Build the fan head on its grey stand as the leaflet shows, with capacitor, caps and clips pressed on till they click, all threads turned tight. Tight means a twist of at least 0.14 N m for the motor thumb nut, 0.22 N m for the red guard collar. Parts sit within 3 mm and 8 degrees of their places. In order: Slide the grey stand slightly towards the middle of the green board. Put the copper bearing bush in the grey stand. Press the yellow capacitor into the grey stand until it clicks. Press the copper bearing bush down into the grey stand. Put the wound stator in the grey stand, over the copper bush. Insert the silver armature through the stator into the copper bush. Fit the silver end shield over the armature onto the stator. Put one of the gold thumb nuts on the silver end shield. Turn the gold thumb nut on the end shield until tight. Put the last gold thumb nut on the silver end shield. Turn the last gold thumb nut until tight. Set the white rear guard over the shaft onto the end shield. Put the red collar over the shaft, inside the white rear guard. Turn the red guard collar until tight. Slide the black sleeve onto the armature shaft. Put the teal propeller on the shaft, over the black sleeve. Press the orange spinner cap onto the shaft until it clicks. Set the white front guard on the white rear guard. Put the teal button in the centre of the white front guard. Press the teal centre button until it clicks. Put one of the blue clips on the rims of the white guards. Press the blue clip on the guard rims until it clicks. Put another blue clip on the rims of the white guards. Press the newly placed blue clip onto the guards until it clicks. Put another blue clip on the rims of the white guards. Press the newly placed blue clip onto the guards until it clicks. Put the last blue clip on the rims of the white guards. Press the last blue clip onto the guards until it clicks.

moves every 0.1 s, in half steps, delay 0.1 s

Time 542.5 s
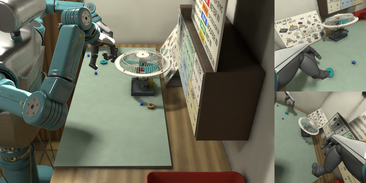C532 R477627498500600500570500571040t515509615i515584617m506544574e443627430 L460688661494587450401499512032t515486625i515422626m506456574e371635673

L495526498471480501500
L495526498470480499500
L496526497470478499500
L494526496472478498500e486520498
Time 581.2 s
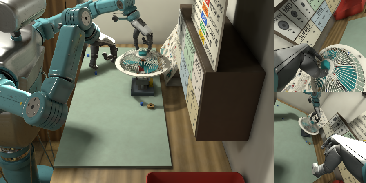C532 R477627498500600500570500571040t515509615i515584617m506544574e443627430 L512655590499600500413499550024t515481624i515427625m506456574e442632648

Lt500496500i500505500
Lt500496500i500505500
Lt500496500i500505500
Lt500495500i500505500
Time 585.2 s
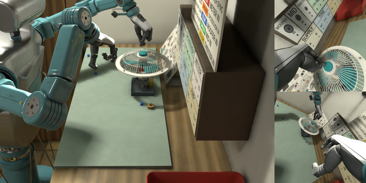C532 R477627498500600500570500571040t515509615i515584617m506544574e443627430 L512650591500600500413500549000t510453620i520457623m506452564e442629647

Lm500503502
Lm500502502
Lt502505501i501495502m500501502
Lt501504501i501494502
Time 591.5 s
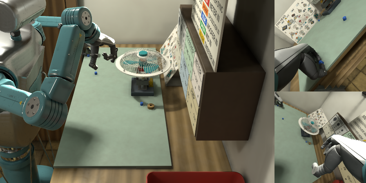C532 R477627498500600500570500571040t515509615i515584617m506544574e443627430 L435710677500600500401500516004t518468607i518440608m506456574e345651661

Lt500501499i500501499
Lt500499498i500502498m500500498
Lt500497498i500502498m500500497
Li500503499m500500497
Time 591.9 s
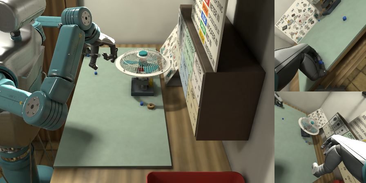C532 R477627498500600500570500571040t515509615i515584617m506544574e443627430 L435710678500600500401500516004t518468606i519442607m506456573e345651661

Lt500497499i500504499m500500497
Lt500497499m500500497
Lt500496499i501505498m500500497
Lm500500497
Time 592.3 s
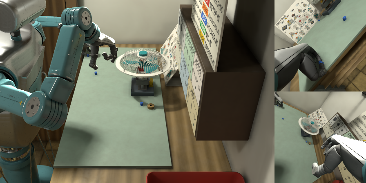C532 R477627498500600500570500571040t515509615i515584617m506544574e443627430 L434710678500600500401500516002t518467606i518442608m506456569e345651661

Lm500500497
Lm500500497
hold
Lm500500497
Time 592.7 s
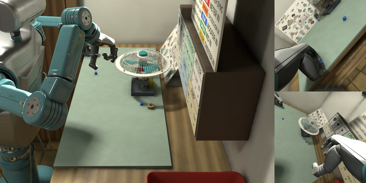C532 R477627498500600500570500571040t515509615i515584617m506544574e443627430 L435710678500600500401500516002t518467606i518442608m506456565e345651661

hold
L500494500e499506498
L500484500
L500464500
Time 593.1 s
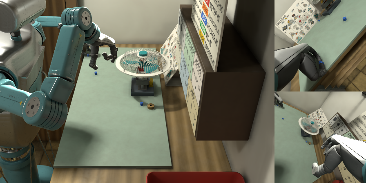C532 R477627498500600500570500571040t515509615i515584617m506544574e443627430 L435709677500600500401500516002t518467606i518442608m506456563e344651661

L500440500
L500418500
L500402500e498486501
L502392499e511488508
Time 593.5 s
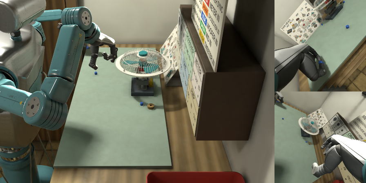C532 R477627498500600500570500571040t515509615i515584617m506544574e443627430 L434692678500600500401500516002t518467606i518442608m506456563e344648661

L504390498e514486511
L513396491500502500500m500499500e527480518
L532404479500506500500e545478527
L554420466500510500500e562478534
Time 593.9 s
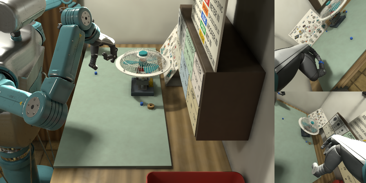C532 R477627498500600500570500571040t515509615i515584617m506544574e443627430 L438670675500600500402500518003t518467606i518442608m506455563e350644665

L573446454500512500500e576478535
L586472445500512500500e582484533
L591490440500512500500e586490528
L593498439500514500500
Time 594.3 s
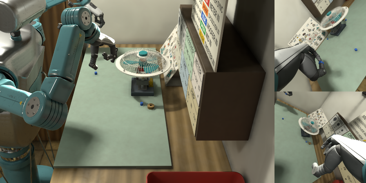C532 R477627498500600500570500571040t515509615i515584617m506544574e443627430 L455662664500600500404500527003t518467606i518442608m506455563e367641672

L593500439500514500500
L593502439500514500500
L593500439499514498500
L592500442499514498500
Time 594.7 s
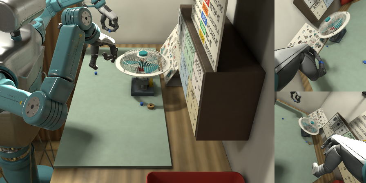C532 R477627498500600500570500571040t515509615i515584617m506544574e443627430 L475662651499600500407499537003t518467606i518442608m506455563e388639674

L592500442501514497500
L591500440502514499500
L591500440500514500500
L591500440499512498500
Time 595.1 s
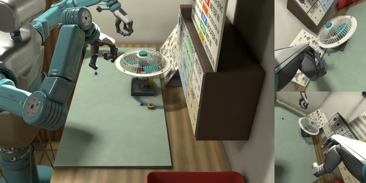C532 R477627498500600500570500571040t515509615i515584617m506544574e443627430 L494662638499600500411499546003t518467606i518442608m506455563e410638670

L593500439501512497500e595492458
L593500439501514497500e595488449
L591500440500514500500
L591500440499514498500
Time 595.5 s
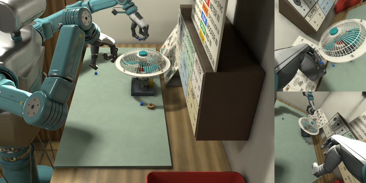C532 R477627498500600500570500571040t515509615i515584617m506544574e443627430 L514662625499600500417499555003t518467606i518442608m506455563e431637659

L592500442501514497500
L585506446501512497500
L571518455502510499500
L548526471502506499500
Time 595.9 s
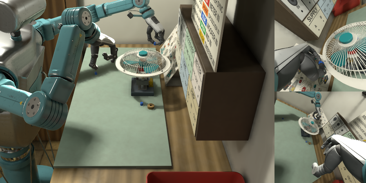C532 R477627498500600500570500571040t515509615i515584617m506544574e443627430 L532664614499600500422499563003t518467606i518442608m506455563e448635641

L522526486
L507520496499502498500
hold
hold
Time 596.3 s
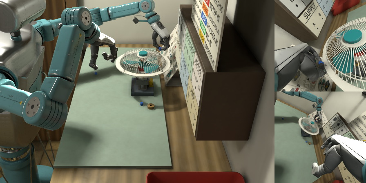C532 R477627498500600500570500571040t515509615i515584617m506544574e443627430 L535668612500600500423500564003t518467606i518442608m506455563e450637638

hold
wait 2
L498504501
L498510501
L498514501
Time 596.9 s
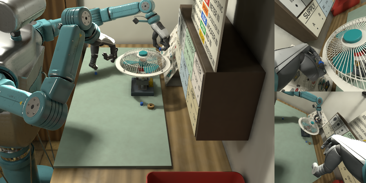C532 R477627498500600500570500571040t515509615i515584617m506544574e443627430 L535668612500600500423500564003t518467606i518442608m506455563e450638639

L500514500
L500514500
L500512500
L500512500
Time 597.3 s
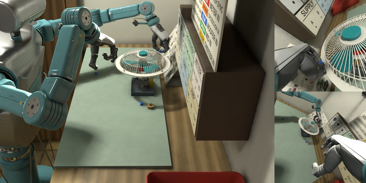C532 R477627498500600500570500571040t515509615i515584617m506544574e443627430 L535671612500600500423500564003t518467606i518442608m506455563e449639639

L500512500
L500508500
L500504500
hold
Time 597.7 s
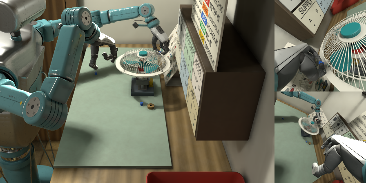C532 R477627498500600500570500571040t515509615i515584617m506544574e443627430 L535673612500600500423500564003t518467606i518442608m506455563e449640639

hold
Lt500498499i500503499
Lt500501500i500501500
Li500499500
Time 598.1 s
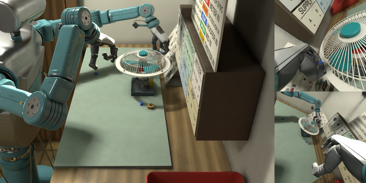C532 R477627498500600500570500571040t515509615i515584617m506544574e443627430 L535673612500600500423500564003t518467607i518442608m506455563e449640639

Lt500502500i500498500
Lt500502500i500497500
Lt500503501i500497500
Lt499504500i499495500m500501504
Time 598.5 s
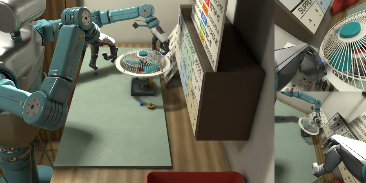C532 R477627498500600500570500571040t515509615i515584617m506544574e443627430 L535673612500600500423500564007t518470607i518439608m506455563e449640639

Lt500501499m500502507
Lt500500499i500498499m500501507
Lt500499500i500499499m500500506
L500492500m500499504
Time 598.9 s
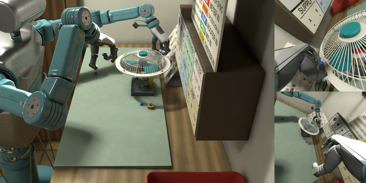C532 R477627498500600500570500571040t515509615i515584617m506544574e443627430 L535673612500600500423500564010t518471606i518436608m506457571e449640639

L500480500
L500478500t500495500i500505500m500500502
L500488500
Lt500496500
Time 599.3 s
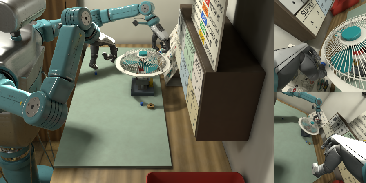C532 R477627498500600500570500571040t515509615i515584617m506544574e443627430 L534670612500600500423500564005t518468606i518439608m506457574e450638639

Lt500498500i501505500
Li501505500
Lt500498500i501505500
Lt500497500i500505500
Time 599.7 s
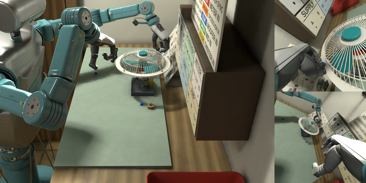C532 R477627498500600500570500571040t515509615i515584617m506544574e443627430 L534670612500600500423500564000t517465607i519444608m506457574e450638639

Lt500497500i500505500
Lt500497500
Lt500497500
L500504500t500496500
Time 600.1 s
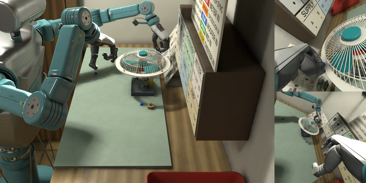C532 R477627498500600500570500571040t515509615i515584617m506544574e443627430 L534670612500600500423500564000t518462607i519448608m506457574e449639639

L500508500t500495500
L500512500t501497498i501504498
L500514500i501503498m500500497
L500520500t502490493i503511493
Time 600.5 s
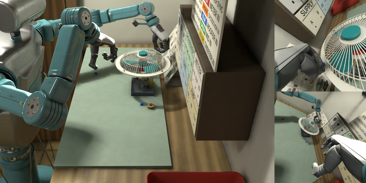C532 R477627498500600500570499571040t515509615i515584617m506544574e443627430 L534671611500600500423500564000t518460606i520449607m507457573e449639639

L501522502t503480486i504518486m500500497
L502528504t504476482i505522482m500500497
L502532504m500500497
L499536503m500500497
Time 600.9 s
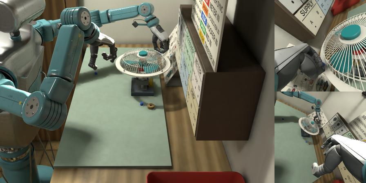C532 R477627498500600501570499571040t515509615i515584617m506544574e443627430 L535672611501600500423501564000t518459605i520450606m507457569e449640639

Lm500500497
Lm500500497
L501534502502500504500m500500497
Lm500500497
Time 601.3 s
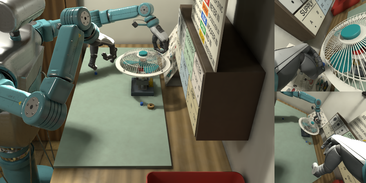C532 R477627498500600501570499571040t515509615i515584617m506544574e443627430 L535672611502600499423502564000t518459605i520450606m507456566e449640640

L501528502m500499498
L501520502m500499498
L501512502m500499499
L501504502
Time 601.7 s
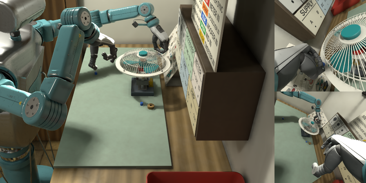C532 R477627498500600500570500571040t515509615i515584617m506544574e443627430 L535672612501600500423501564000t518459605i520450606m507455563e449640639

L499494503
L499484503
L494468501t504476481
L482454500t504477483i505520483
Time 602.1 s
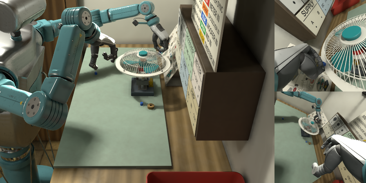C532 R477627498500600500570500571040t515509615i515584617m506544574e443627430 L534668612500600500423500564000t518459606i520450607m507455563e449638639

L458460506500502500500t503480486i504517486m500500501
L426482513500506500500t501492494i501505494m500501505e448498569
L404498518501506502500t500507499i499490499
L396504517499506503500t500514501i498484501m500501506
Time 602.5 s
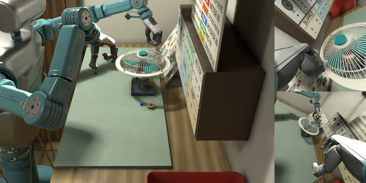C532 R477627498500600500570500571040t515509615i515584617m506544574e443627430 L520663614500600501425500566000t518459605i519447606m507456567e439637652

L395504515499506503500
L395506515499506503500
L395504515499508503500t500503500m499500504
L395506518499508503500
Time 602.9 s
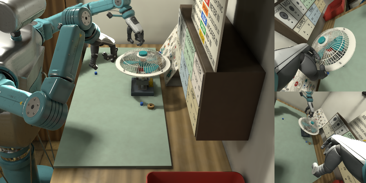C532 R477627498500600501570500571040t515509615i515584617m506544574e443627430 L498664618500600501428499569012t518472607i517434608m506457571e422640665

L396504517499506503500
L396504517499506503500
L395504515501508502500
L395508515501508502500
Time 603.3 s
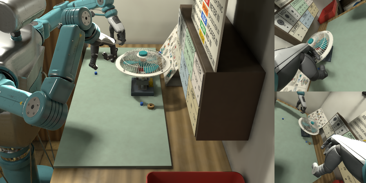C532 R477627498500600501570500571040t515509615i515584617m506544574e443627430 L476665621500600501431499572012t518473606i517433608m506457574e402640672

L400520515499506503500
L407536516499506503500
L421554513
L445568508498504501500e428498494
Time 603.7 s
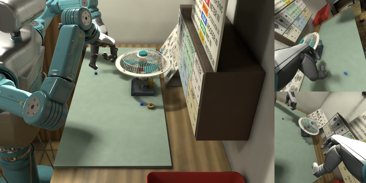C532 R477627498500600501570500571040t515509615i515584617m506544574e443627430 L456672624499600502434498575012t518473606i517433608m506457574e380638674

L469576505
L486578503
L495576503
L498572501
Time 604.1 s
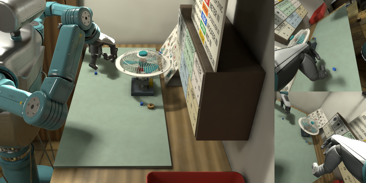C532 R477627498500600500570500571040t515509615i515584617m506544574e443627430 L452688625499600501435499576012t518473606i517433608m506457574e373638673

L500560500
L500542500
L500522500
L500508500
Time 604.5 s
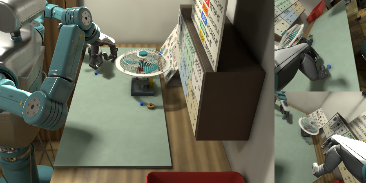C532 R477627498500600500570500571040t515509615i515584617m506544574e443627430 L452698625499600501435499576012t518473606i517433608m506457574e374638673

hold
hold
L500500500
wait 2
L500506500
L500514500
L500526500
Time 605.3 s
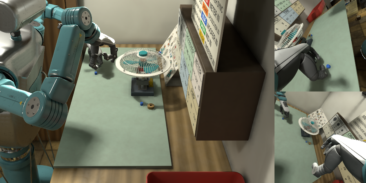C532 R477627498500600500570500571040t515509615i515584617m506544574e443627430 L452699625499600501435499576012t518473606i517433608m506457574e374638673

L500538500499500498500
L498544501
L499540503
L500530500
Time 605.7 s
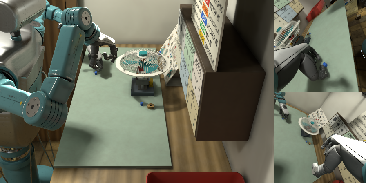C532 R477627498500600500570500571040t515509615i515584617m506544574e443627430 L451707625499600500435499576012t518473606i517433608m506457574e376638673

L500520500
hold
hold
L500500500
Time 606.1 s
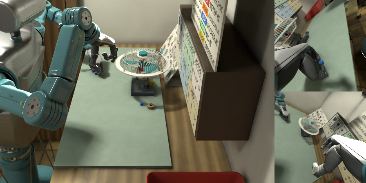C532 R477627498500600500570500571040t515509615i515584617m506544574e443627430 L451710625500600500435499576012t518473606i517433608m506457574e377638674

Lt500495500i501505500
hold
Li500505500
Lt500498500i500505500
Li500505500
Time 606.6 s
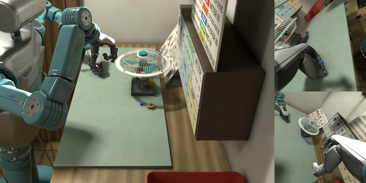C532 R477627498500600500570500571040t515509615i515584617m506544574e443627430 L451710625500600500435499576005t518468606i518438608m506457574e377638674

Lt500498500i501506500
Lt500501499i500501499
Lt500499499i500502498m500500499
Lt501497498i501503497m501500497
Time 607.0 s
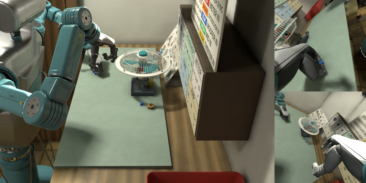C532 R477627498500600500570500571040t515509615i515584617m506544574e443627430 L451710625500600500435499576004t518468606i518442608m506457574e377638674

hold
Lt500496499i501504499m500500497
Lm500500497
Lm500500497
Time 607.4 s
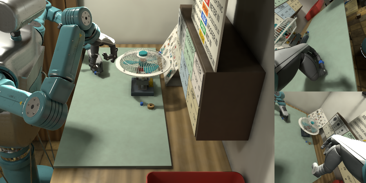C532 R477627498500600500570500571040t515509615i515584617m506544574e443627430 L451710625500600500435499576002t518467606i519442608m506457570e377638674

Li500505498m500500497
hold
Lm500500497
hold
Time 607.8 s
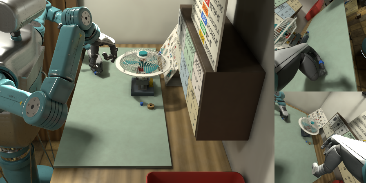C532 R477627498500600500570500571040t515509615i515584617m506544574e443627430 L451710625500600500435499576002t518467606i518442608m506457566e377638674

hold
L500490500t500496498m500499498
L500476500
L500454500
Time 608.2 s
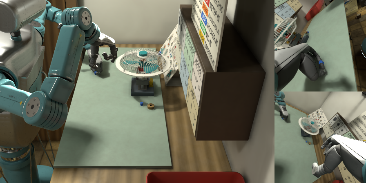C532 R477627498500600500570500571040t515509615i515584617m506544574e443627430 L451709625500600500435499576002t518466606i518442608m507456564e376638673

L502436499e481500498
L510422497500490500500e484502499
L517422494500480500500
L525442492500472500500
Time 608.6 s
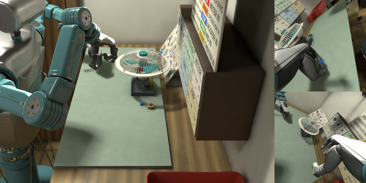C532 R477627498500600500570500571040t515509615i515584617m506544574e443627430 L453695625500600501431499573002t518466606i518442608m507456563e374638673

L529466490500466500500
L533478490500464500500
L533480490500464500500
L533480490499464498500
